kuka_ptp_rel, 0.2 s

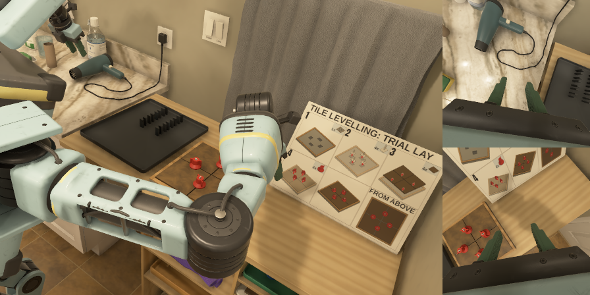R joints 110 72 -78 105 -108 82 48, 540 -440 218, 41 -12 -90, -26 -97 1, 60. L joints 93 70 -57 105 -111 88 45, 539 446 217, 41 11 -90, 26 -97 0, 40. Torso joints 442. Base. Camera -92 -742 752, 66 48 -59, 66 -74 13

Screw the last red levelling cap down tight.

END
